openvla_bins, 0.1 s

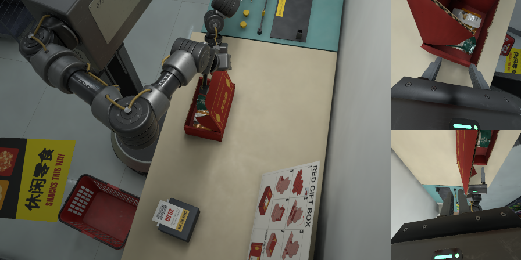R 86 -214 1146, 34 -7 94, -94 2 34, 12. L 72 -234 1393, 2 82 57, -99 -7 13, 66. Base. Camera 1288, -9 -39 -91

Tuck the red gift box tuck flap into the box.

128 129 128 128 128 128 28 128 128 128 128 128 128 152 128 128 128
